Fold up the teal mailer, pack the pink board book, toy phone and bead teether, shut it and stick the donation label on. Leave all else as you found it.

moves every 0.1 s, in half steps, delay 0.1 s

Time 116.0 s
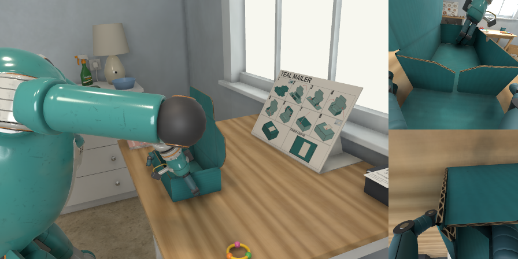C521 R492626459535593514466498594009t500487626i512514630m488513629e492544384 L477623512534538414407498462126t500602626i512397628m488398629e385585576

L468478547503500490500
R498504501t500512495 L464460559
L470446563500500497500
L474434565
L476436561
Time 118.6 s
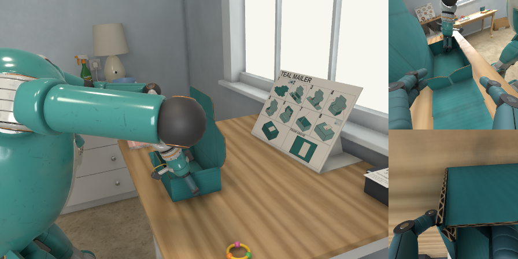C521 R492626459535593514466498594008t500487627i512513630m488513629e492544384 L466600526522547414406532493096t500558646i512446647m488445647e378570586

L504478475518532474500t500494500i500512497m500511498
L510480467520532473500t500493500i500512492m500511493
L517482462520532473500t500492500i500513485m500512487
L523484458520530473500t500491497i500511487m500512486
L525486456520530473500t500491494i500510492m500511491e556488485
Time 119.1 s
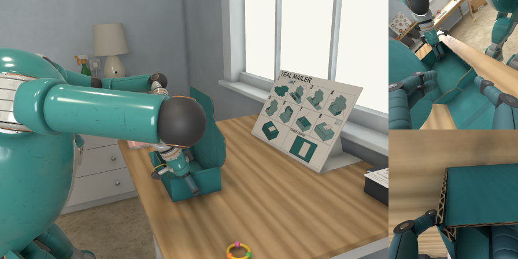C521 R492626459535593514466498594008t500487627i512513630m488513629e492544384 L468595517510558419420553528066t500548646i512466636m488464637e389568585

L525484456520530473500t500491490i500510497m500510496
L525484456520532473500t500488486i500511499m500509498
L525486456520532473500t500489489i500507499m500511499
L526486455520530473500t500492494i500505500m500505500
L528486451520530473500t500494498i500504500m500505500
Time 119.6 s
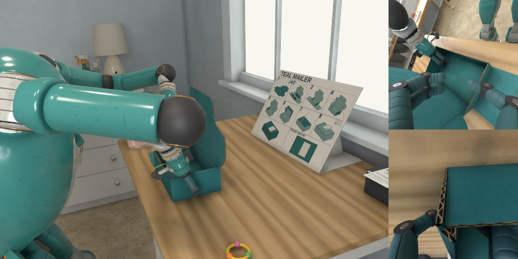C521 R492626459535593514466498594008t500487627i512513630m488513629e492544384 L474591507504569428444562555036t500532631i512479630m488478630e404565580

L531490444520530473500t500495500m500503500
L536496438520530473500t500495500
Rt500511497i500486490m500486489 L541500434520530473500t500493500
L543502430518530474500
L543502430518530474500t500495500
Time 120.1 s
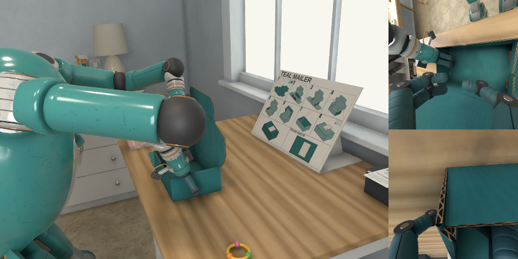C521 R492626459535593514466498594008t500487627i512513630m488512629e492544384 L484590490505581442483558580022t500522629i512483630m488483630e422562570

L543502430520530473500t500499500i500502500m500502500
L543504430520530473500t500495497i500506498m500505498
L538508434516526475500t500499500i500501500m500501500
L534512439514522479500t500499501i500498501m500498501
L529520446511516484500i500497501m500497501e530490453
